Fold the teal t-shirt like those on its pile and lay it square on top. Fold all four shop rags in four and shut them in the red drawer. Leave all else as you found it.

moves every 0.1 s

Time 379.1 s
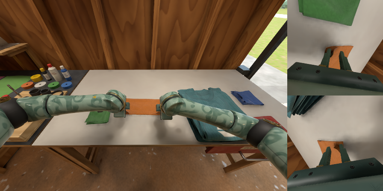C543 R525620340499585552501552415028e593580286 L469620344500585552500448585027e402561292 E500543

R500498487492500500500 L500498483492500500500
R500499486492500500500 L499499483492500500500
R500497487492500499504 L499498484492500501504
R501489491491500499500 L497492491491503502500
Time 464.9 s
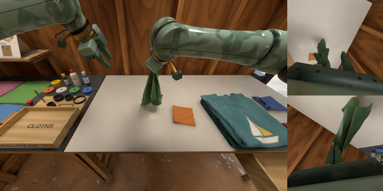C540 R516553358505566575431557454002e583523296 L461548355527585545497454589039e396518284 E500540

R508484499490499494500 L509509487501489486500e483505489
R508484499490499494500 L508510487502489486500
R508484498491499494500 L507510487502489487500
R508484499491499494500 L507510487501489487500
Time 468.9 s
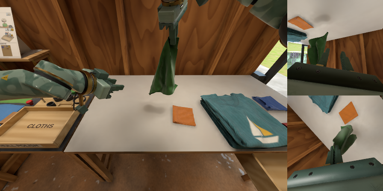C540 R529529357527590535452544424002e563504291 L472563337542553573423478560036e380534275 E500540

hold
hold
hold
hold
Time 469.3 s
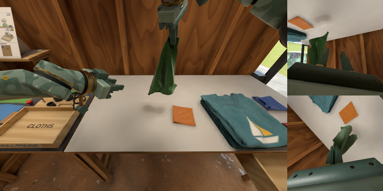C540 R529529357527590535452544424002e563504291 L472563337542553573423478560036e380534275 E500540

hold
hold
hold
hold
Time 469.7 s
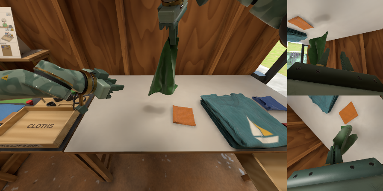C540 R529529357527590535452544424002e563504291 L472563337542553573423478560036e380534275 E500540

hold
hold
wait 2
R499502499499506501500 L508502497501497499500
R498505498499512501500 L517504495502494497500e517499517
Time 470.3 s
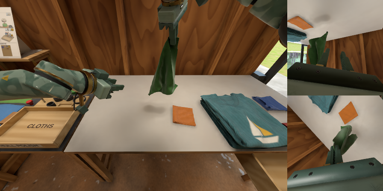C540 R529529357527590533449543425002e563504291 L473563337541552574422478559036e381534276 E500540

R497507497499514502500 L521504494503493496500
R497507497499514502500 L521504495503493496500
R497507497499514502500 L520505494502493496500
R496507497499514502500 L520504494502493496500
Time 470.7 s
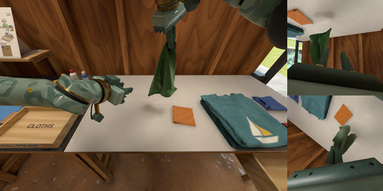C540 R528533356531591526434541437002e557504291 L481565335536547580415480550036e390535285 E500540

R496507497499514502500 L520504494503492496500
R497507497499515502500 L520504494503492496500
R497507497499514502500 L520505494503493496500e531504518
R496507497499514502500 L520505494503493496500e532504517
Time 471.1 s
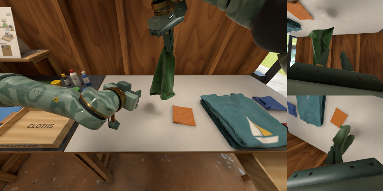C540 R526536355533593518421538451002e551505291 L490568333530542586410483539036e402538293 E500540

R496507497499514502500 L520504494503493496500e533506516
R496508497499514502500 L520505494502492496500e535509515
R497506498499511502500 L521505496502491496500e539510514
R498503498500508501500 L522505497503490496500e543512512
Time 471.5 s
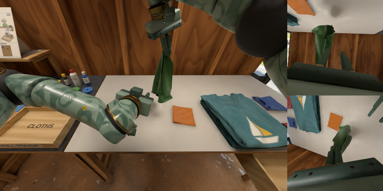C540 R524539354533594510412535467002e546507291 L498569331522537590405487528036e417541299 E500540

R499502498500506501500 L523506498504489496500e545515510
R498502498500506501500 L523506498504488496500e545517507
R498503498499506501500 L523506498504488496500e543519504
R499503499499506501500 L523506497503489496500e543520500
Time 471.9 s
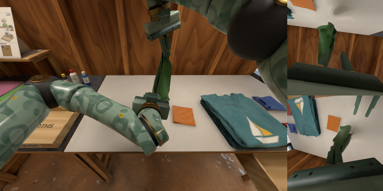C540 R524540354533594507409534475002e543508292 L508572330508531595401492512036e436547302 E500540

R499502499500505501500 L523506497503489496500e541521497
R498502498500505500500 L523506497504489496500e540522494
R498502498500506500500 L523505498504489495500e539524491
R498503498499506501500 L522505499504490496500
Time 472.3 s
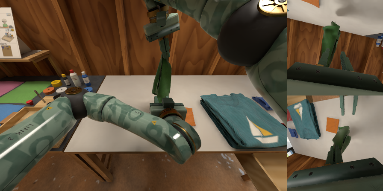C540 R523541354533594504408533481002e541511292 L516575330496527596400496497036e453557300 E500540

R499502499 L514503500502494497500
R500501499500501500500 L505501499501498499500
hold
hold
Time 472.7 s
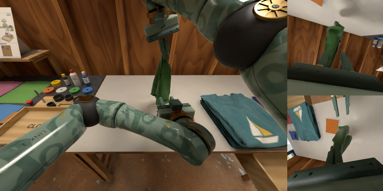C540 R523542353532595502407532484002e540512293 L521576330490524596401500490036e458561298 E500540

hold
hold
hold
hold
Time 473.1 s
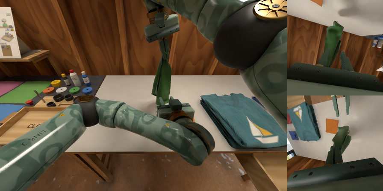C540 R523542353532595502407532484002e540512293 L521576330490524596401500490036e458561298 E500540

hold
hold
hold
hold
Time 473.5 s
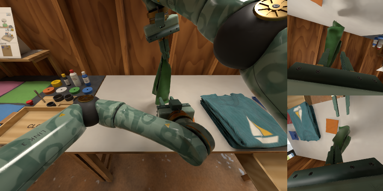C540 R523542353532595502407532484002e540512293 L521576330490524596401500490036e458561298 E500540

hold
hold
hold
hold
hold
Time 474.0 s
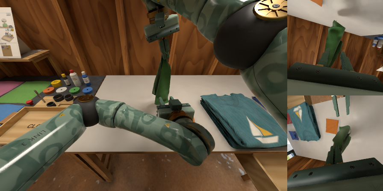C540 R523542353532595502407532484002e540512293 L521576330490524596401500490036e458561298 E500540

L494501504500499500494
L488502511500500500490
L485502515
L485502516500500500496
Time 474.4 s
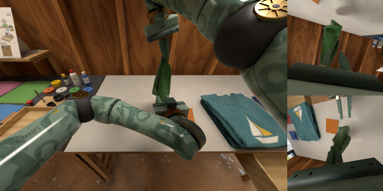C540 R523542353532595502407532484002e540512293 L517577333490524596401500490026e454557300 E500540

L486502516
L487502516
L491503516
L496504515
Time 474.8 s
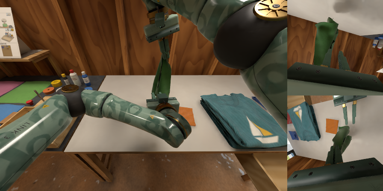C540 R523542353532595502407532484002e540512293 L512578340490524596401500489022e448553301 E500540

L499503514
L499503513e499491501
L499503513
L499502513
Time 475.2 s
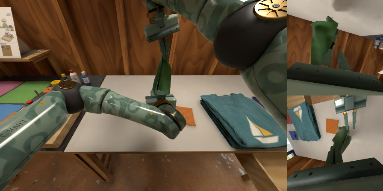C540 R523542353532595502407532484002e540512293 L511579347489524596401500489022e447550302 E500540

L499503513
L499503513
L499502508
hold
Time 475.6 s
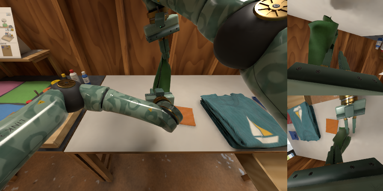C540 R523542353532595502407532484002e540512293 L511581352489525596401500489022e447550302 E500540

hold
hold
hold
hold
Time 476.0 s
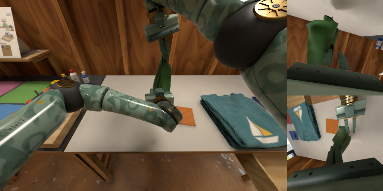C540 R523542353532595502407532484002e540512293 L511581352489525596401500489022e447549302 E500540

hold
hold
hold
hold
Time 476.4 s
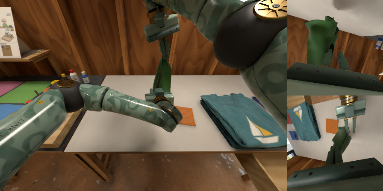C540 R523542353532595502407532484002e540512293 L511581352489525596401500489022e447549302 E500540

hold
hold
hold
hold
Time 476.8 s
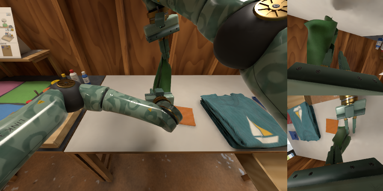C540 R523542353532595502407532484002e540512293 L511581352489525596401500489022e447549302 E500540

hold
hold
hold
hold
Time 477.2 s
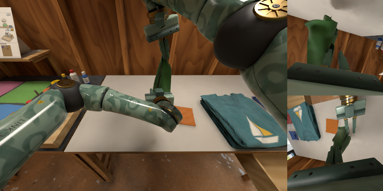C540 R523542353532595502407532484002e540512293 L511581352489525596401500489022e447549302 E500540

hold
hold
hold
hold
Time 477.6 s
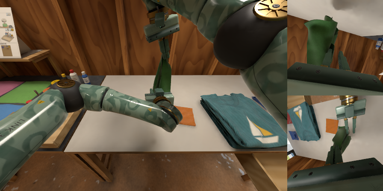C540 R523542353532595502407532484002e540512293 L511581352489525596401500489022e447549302 E500540

hold
hold
hold
L500499500500500501495
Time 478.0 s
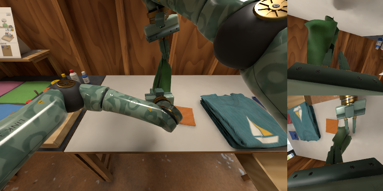C540 R523542353532595502407532484002e540512293 L511581352489525596401500489022e447549302 E500540

L501499501500500501489
hold
L501500500500500500497
L501500500
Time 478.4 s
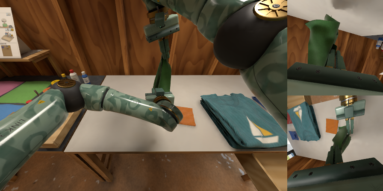C540 R523542353532595502407532484002e540512293 L511581352489525596401499489005e447549302 E500540

L502500501500500500495
hold
L501500501
hold
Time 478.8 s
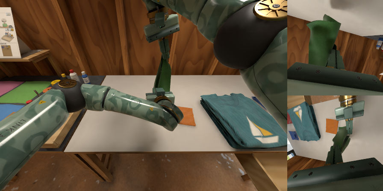C540 R523542353532595502407532484002e540512293 L512581353489525596401499489002e448549302 E500540

hold
L500499499
hold
hold
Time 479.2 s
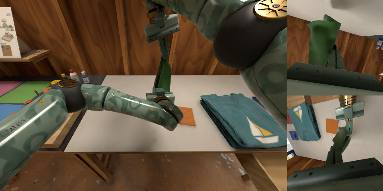C540 R523542353532595502407532484002e540512293 L512581353489525596401499489002e448549302 E500540

hold
hold
hold
R499500498500496500500 L495497499498504504500
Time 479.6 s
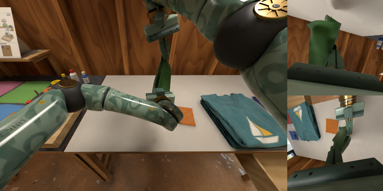C540 R523542353532595502407532484002e540512293 L512581353489525596401499489002e448549302 E500540

R499500497500492500500 L489495498496508508500
R499500496501490501500 L486494498495509510500e476478502
R499501496500490501500 L486494498494509510500
R500502496500490501500e518503505 L486495498494509510500
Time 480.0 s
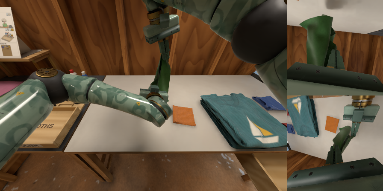C540 R522543352531595507410532471002e548510294 L506578352498531595401485503002e439542302 E500540

R500502497500491501500e516502503 L486495498494509510500
R499501497500491500500 L486495498494509510500
R499501496500490500500 L486494497494509510500
R499501496500490500500 L486494497494509510500
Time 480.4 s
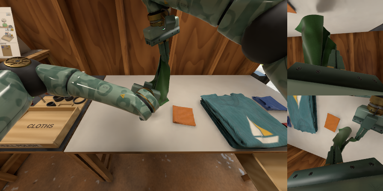C540 R522543351529595512415531459002e554511295 L500577351505540592406472518002e429535301 E500540

R500501496500490501500 L486495498495509510500
R499502496500490501500 L486495498495509510500
R499502496500490500500 L485495498494509510500
R499501496500490500500 L486494497494509510500
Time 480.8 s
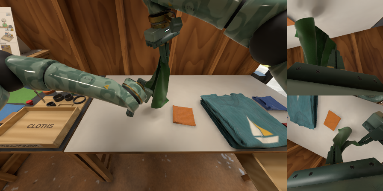C540 R522544350527595516421531447002e559512295 L494575351511549587414461532002e420529299 E500540

R499501496500490500500 L486494497494509510500
R499501496500490501500 L486495497494509510500
R499501496500490501500 L485495497494509510500e484485490
R497502495500489500500 L485492496494509510500e485483489
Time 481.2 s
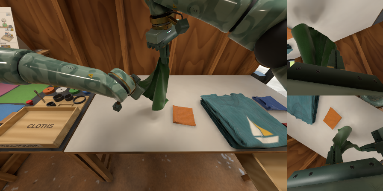C540 R521545348523595520430530436002e563514296 L488572349514558581425453547002e412524295 E500540

R496502495501488500500 L486489495493509511500e485485489
R495502494501487500500 L487488494493509511500e485486489
R495502494501487500500 L487488493493509510500
R495502493500487500500 L487488493492509510500
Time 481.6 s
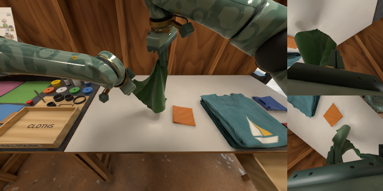C540 R519546346520595524441531426002e567517297 L483569347515567573437449559002e406518290 E500540

R495503493500487500500e508501499 L487488493492509510500
R495502494501488500500e509499498 L486488494492509510500
R495501494501488500500e508502499 L486488493492509510500
R494501493500487500500e505506501 L486487493493510510500
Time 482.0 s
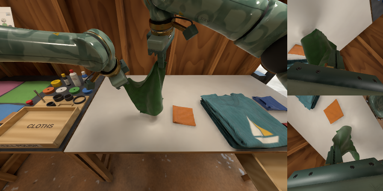C540 R517547343514595529457532415002e570517297 L477563344514578561455450574002e402513286 E500540

R494503493500487500500e504508503 L487488493493510510500
R494503494501487500500 L486488494492509510500
R494502493501487500500 L486488493492509510500
R495502493501487500500 L486487493493509510500
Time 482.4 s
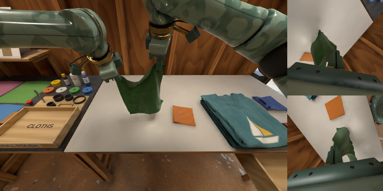C540 R515548341509594531472533410002e572521298 L472559341511585552471453583002e400510283 E500540

R494502492500487500500 L486487493493509510500
R494502493500487500500 L485487493492509510500
R495502494501488500500 L485488493492509511500
R495503493501488500500 L486487493492509511500
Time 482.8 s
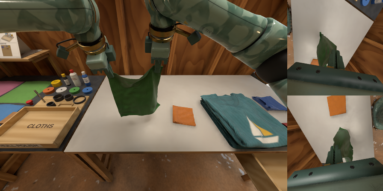C540 R512550338503594534491534406002e574525298 L465553338504592539492461592002e400507281 E500540

R495502493500488500500 L487488493493508510500
R496501496500492500500 L492492496496505506500
R498500498 L496497498498502502500
hold
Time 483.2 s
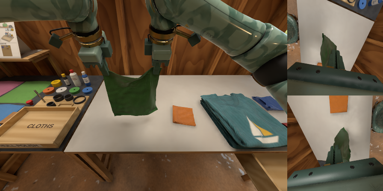C540 R511550337500594534500534406002e574527299 L462550337500594534500466594002e401505280 E500540

L500500499500500500500
hold
L500499500
hold
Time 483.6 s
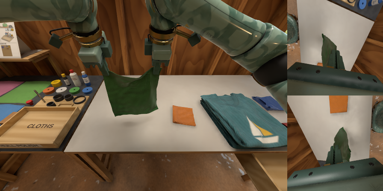C540 R511550337500594534500534406002e574527299 L462550337500594534500466594002e401505281 E500540

hold
hold
hold
hold
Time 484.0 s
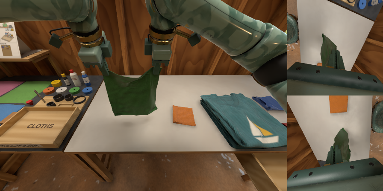C540 R511550337500594534500534406002e574527299 L462550337500594534500466594002e401505281 E500540

hold
hold
hold
hold
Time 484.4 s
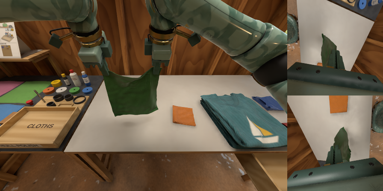C540 R511550337500594534500534406002e574527299 L462550337500594534500466594002e401505281 E500540

hold
hold
hold
hold
hold
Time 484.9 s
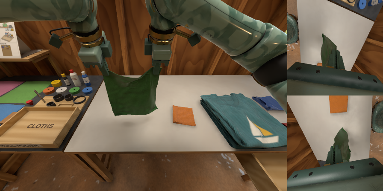C540 R511550337500594534500534406002e574527299 L462550337500594534500466594002e401505281 E500540

R501504486499500500500 L499504486499500500500
R502508473497500500500e511498497 L498508472497500500500
R503509465497500499500e511498497 L497510465496500500500
R503509465496500499500e511495496 L497509465496500500500
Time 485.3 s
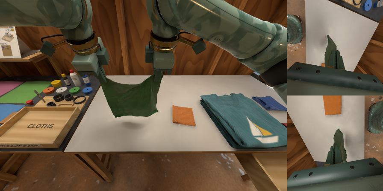C540 R512554327500595531500531405002e578527298 L461554327500595531500469595002e398505278 E500540

R503510467496500500500e510495496 L497510466496500500500
R503510467495500500500e509495496 L498511466495500500500
R503510466495500500500e507497497 L498510466495500501500
R502511469496500500500 L498510469496500501500
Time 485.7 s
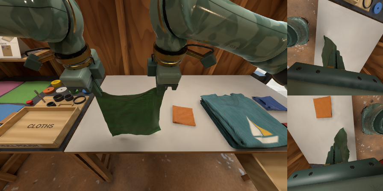C540 R513558313500597526500526403002e582525297 L461558313499597526500474597002e394504274 E500540

R501513486497500500500 L498512487497500500500
R500513504497500500500 L499514505
R500515515 L500515515498500500500
R500515517498499500500 L501515516498500500500
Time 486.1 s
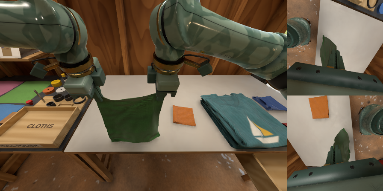C540 R513564314500598522500522402002e582528297 L460564314500597522500478597002e393506275 E500540

R501515516 L501514515498500500500
R500514515499500500500 L500514515
R500513516 L500513516
R500511516 L500512516
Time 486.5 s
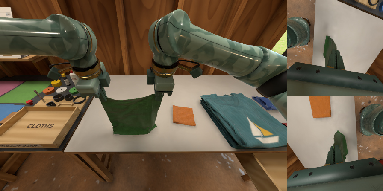C540 R513570321500598520500520402002e581535299 L460570321499598521500479598002e395511279 E500540

R500510516 L500510516
R500510516 L500510516
R500511516e495517502 L500510516500501500500
R500511516e495517502 L500511516
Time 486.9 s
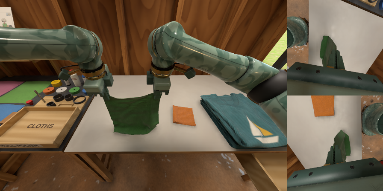C540 R513574327500598520500520402002e580541300 L460574327500598521500479598002e397515283 E500540

R500511516e495515502 L500511516
R500511516e494514502 L500511516
R500512516 L500511516
R500514516 L501514516
